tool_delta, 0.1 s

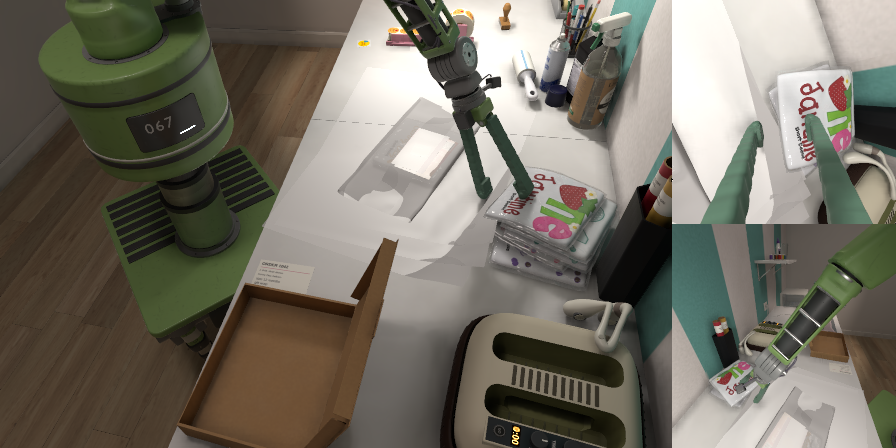R 308 830 808, 39 87 -32, 67 -50 -54, 80. Camera 886, -7 75 66, 100 9 0

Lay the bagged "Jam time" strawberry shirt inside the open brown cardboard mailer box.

R499504500490500501490
